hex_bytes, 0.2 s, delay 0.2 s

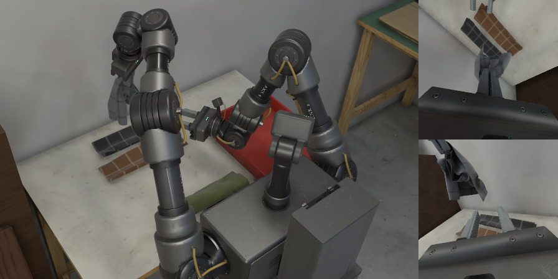R -70 1047 1198, -92 3 39, 39 0 92, 40. L -199 891 1167, -13 95 28, -44 20 -88, 3. Base. Camera 1212, 2 69 72, 100 -3 0

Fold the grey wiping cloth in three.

8147C98818008147FDA2A800800800800800800F58800800800
